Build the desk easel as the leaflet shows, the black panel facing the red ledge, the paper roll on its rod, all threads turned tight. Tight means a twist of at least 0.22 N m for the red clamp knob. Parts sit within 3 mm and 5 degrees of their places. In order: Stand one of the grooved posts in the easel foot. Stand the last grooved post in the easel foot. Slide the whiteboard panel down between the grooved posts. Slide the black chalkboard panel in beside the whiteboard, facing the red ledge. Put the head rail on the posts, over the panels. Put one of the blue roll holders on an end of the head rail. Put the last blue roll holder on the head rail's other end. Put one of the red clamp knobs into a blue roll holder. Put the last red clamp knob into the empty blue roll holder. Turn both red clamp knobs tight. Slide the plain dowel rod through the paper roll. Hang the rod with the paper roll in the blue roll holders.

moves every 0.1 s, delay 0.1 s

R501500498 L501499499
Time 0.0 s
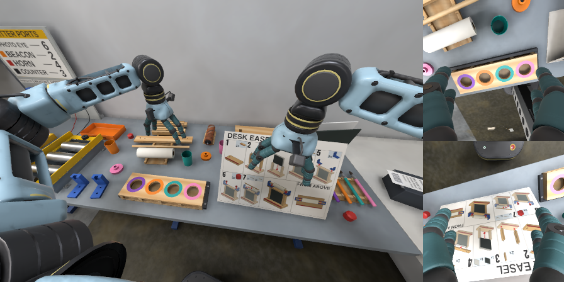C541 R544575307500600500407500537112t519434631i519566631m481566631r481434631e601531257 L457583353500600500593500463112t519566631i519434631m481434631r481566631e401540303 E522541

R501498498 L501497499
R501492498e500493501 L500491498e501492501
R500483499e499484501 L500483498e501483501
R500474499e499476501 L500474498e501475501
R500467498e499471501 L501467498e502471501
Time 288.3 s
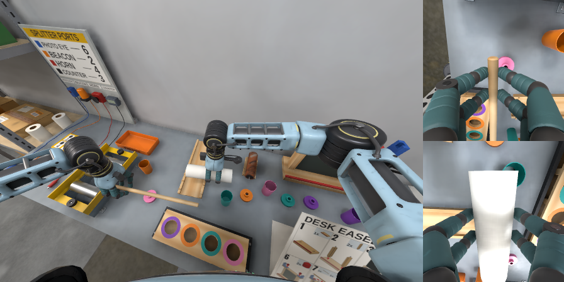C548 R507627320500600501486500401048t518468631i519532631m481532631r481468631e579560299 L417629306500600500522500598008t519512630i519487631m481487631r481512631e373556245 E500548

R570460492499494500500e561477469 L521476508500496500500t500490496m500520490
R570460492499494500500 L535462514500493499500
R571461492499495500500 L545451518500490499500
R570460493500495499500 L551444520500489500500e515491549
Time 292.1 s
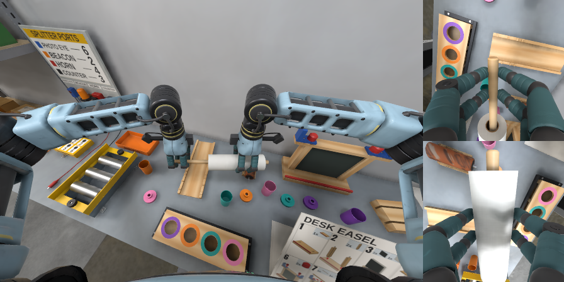C548 R527600315499600500500500400048t518468631i519532631m481532631r481468631e599546289 L475600316501600500502500600008t519512630i519487630m481488631r481512631e403549291 E500548

R484498498 L516502498
R489499498 L511501498
R493499499 L507501498
hold
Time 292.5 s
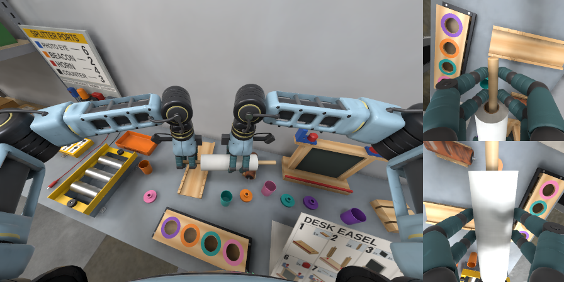C548 R520599315499600500500500400048t518468631i519532631m481532631r481468631e594546292 L482601316501600500502500600008t519512630i519487630m481488631r481512631e408549294 E500548

hold
Lt500491497
L500499499
hold
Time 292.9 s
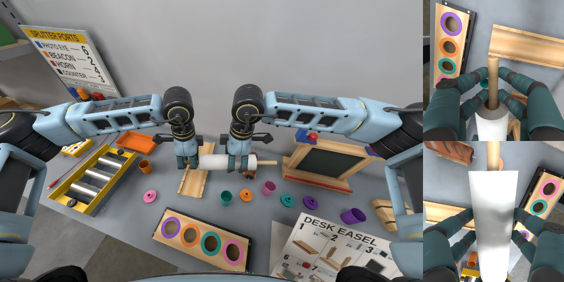C548 R519599316498600500500500400048t518468631i519532631m481532631r481468631e593546293 L482601316501600500502500600008t519512631i519487630m481488631r481512631e409550294 E500548

hold
hold
hold
L499500499
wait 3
Lt500492498i500514494m500515493r500486494
Lt500497499i500505498m500505498r500495498
Lt500501500i500499500m500499500r500501500
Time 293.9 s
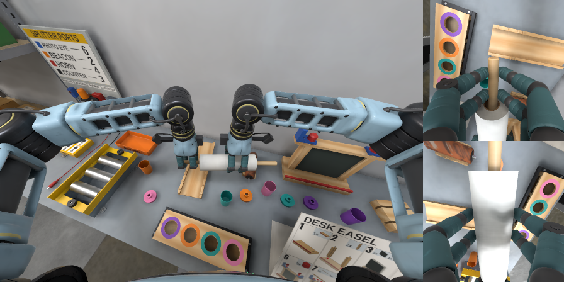C548 R519599316498600500500500400048t518468631i519532631m481532631r481468631e593546293 L482601316501600500502500600008t519512631i519488630m481488631r481512631e408550294 E500548

Lt500503500i500497500m500497500r500503500
Lt500505500i500495500m500495500r500505500
R503498499 Lt500513499i500487500m500488500r500512500
R514494502 Lt500510499i500490500m500490500r500510500
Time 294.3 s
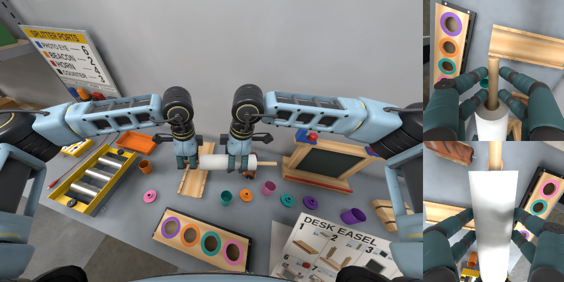C548 R519600316498600500500500400048t518468631i519532631m481532631r481468631e593546293 L482601316501600500502500600015t519516631i519485631m481484631r481515631e408550294 E500548

R529489505500502501500 Lt500506500
R548483510500503500500 Li500498500m500498500
R562480513500504500500
R572478515500505500500 L500496498
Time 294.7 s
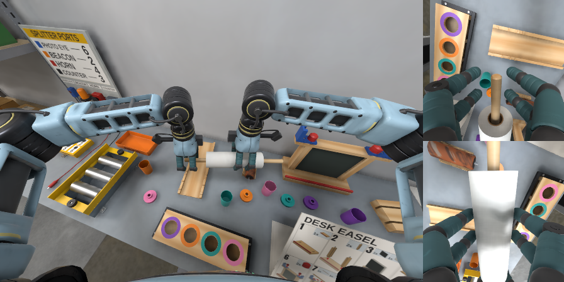C548 R527597317498600500498500400048t518468631i519532631m481532631r481468631e599546289 L482601316501600500502500600034t519525631i519475631m481475631r481525631e409550294 E500548

R575479515500505500500e539497461 L497492498
R577480516500505500500e534497461 L489486499
R577481516500505500500 L480481499
R577483516500505499500 L471478499
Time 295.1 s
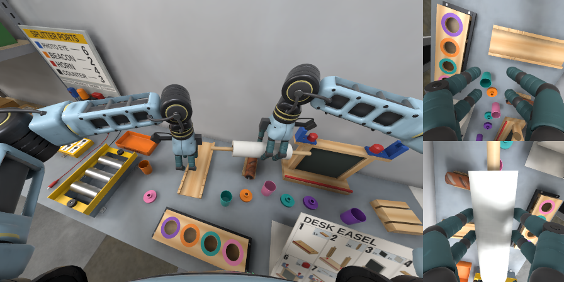C548 R550591322497600500493500400048t518468631i519532631m481532631r481468631e611545277 L481599316501600500502500600034t519525631i519475631m481475631r481525631e407549294 E500548

R577485516500505499500 L465477498
R578487516500505499500 L466479499e478490483
R579488516500505499500 L472484499
R579489516501506499500 L482490499
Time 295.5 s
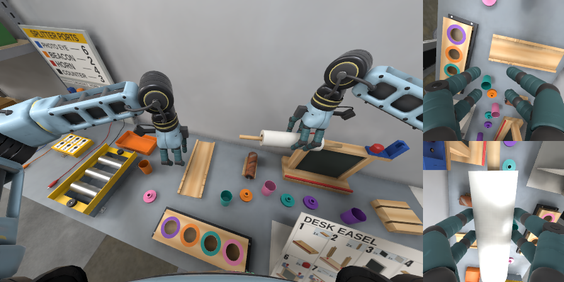C548 R574586328497600500488499401048t518468631i519532631m481532631r481468631e619546266 L472592316502600500502500600034t519525631i519475631m481475631r481525631e400546289 E500548

R580491516501506499500
R580493517501506499500
R579494517500505499500 L498499499
R579495517500505499500
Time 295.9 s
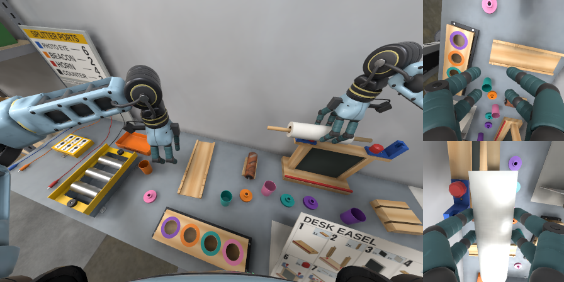C548 R600583334497600500482500402048t518468631i519532631m481532631r481468631e621547262 L467590317501600500502500600034t519525631i519475631m481475631r481525631e397545286 E500548

R578496516500505499500
R577497516500505499500
R573500515501505499500
R556509511501504498500
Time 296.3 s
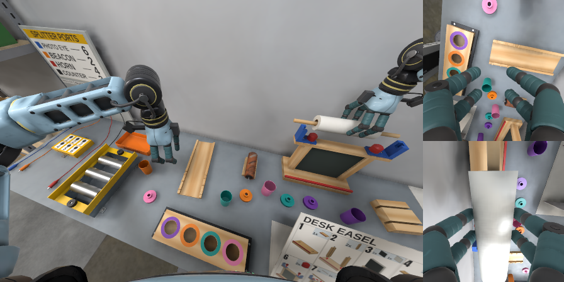C548 R625582339496600500476499403048t518468631i519532631m481532631r481468631e619546265 L467590317501600500502500600034t519525631i519475631m481475631r481525631e396545286 E500548

R537517506
R519519502
R508516500
R502510499
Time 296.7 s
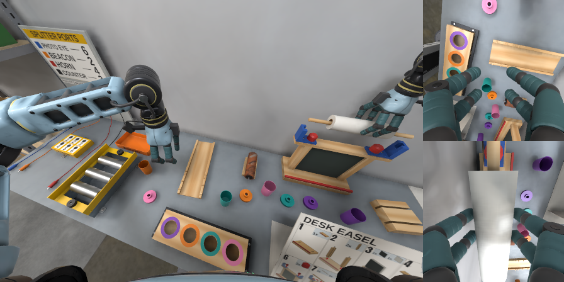C548 R640587342497600500473499404048t518468631i519532631m481532631r481468631e615546271 L467590316501600500502500600034t519525631i519475631m481475631r481525631e396545286 E500548

hold
hold
R498499499
hold
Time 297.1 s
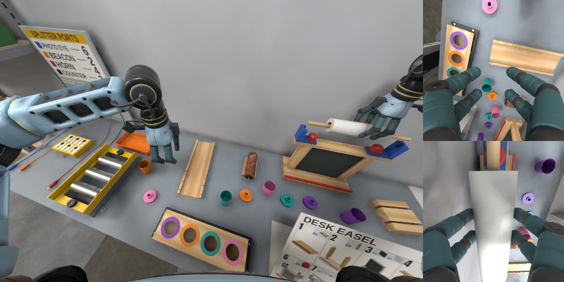C548 R641590342498600500473500404048t518468631i519532631m481532631r481468631e616547271 L467590316501600500502500600034t519525631i519475631m481475631r481525631e396545286 E500548

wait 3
R497497498 L498499498
hold
R497497498
L498500499
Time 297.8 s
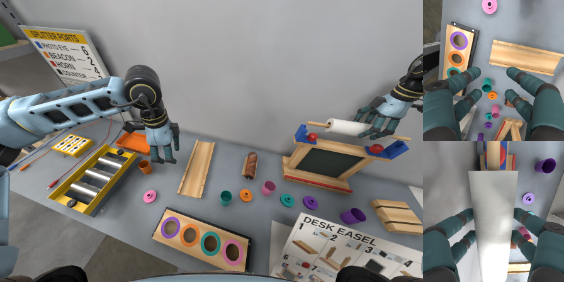C548 R641590343498600501473500404048t518468631i519532631m481532631r481468631e616547271 L467590316501600500502500600034t519525631i519475631m481475631r481525631e396545286 E500548

hold
hold
E493500
E474500
E451500
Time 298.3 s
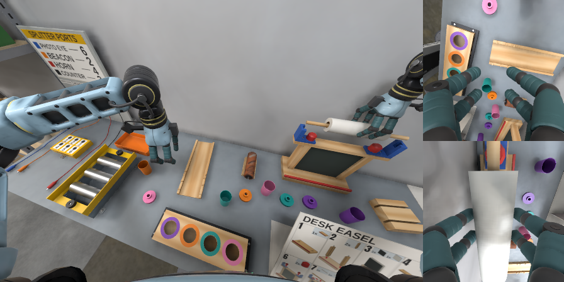C548 R639590345498600501474500403048t518468631i519532631m481532631r481468631e615547272 L465590316501600500500500600034t519525631i519475631m481475631r481525631e395545284 E499548

E441500
E452500
hold
hold
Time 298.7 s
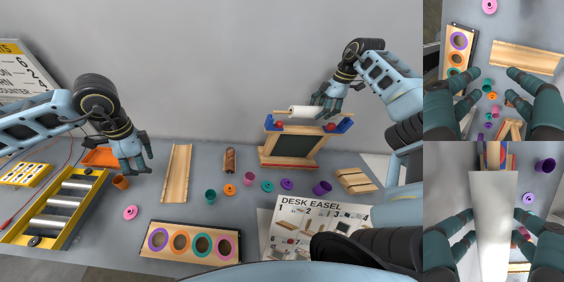C548 R611590372498600500496500400048t518468631i519532631m481532631r481468631e603547296 L448590307501600500479500598034t519525631i519475631m481475631r481525631e386545261 E487548

hold
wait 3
R500500497500501499500
R500502496500501497500
R501504496500501496500
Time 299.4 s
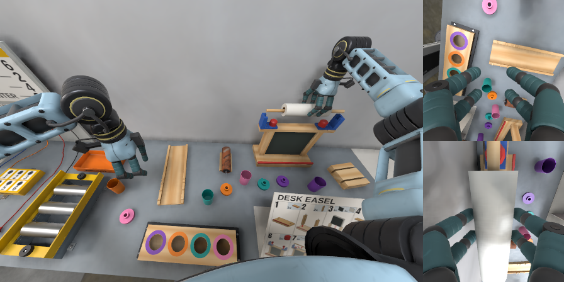C548 R607590375498600500498500400048t518468631i519532631m481532631r481468631e602547299 L446590305501600500476500597034t519525631i519475631m481475631r481525631e385545258 E485548

R500506496500501496500
R500507496
R499507497
R499506498
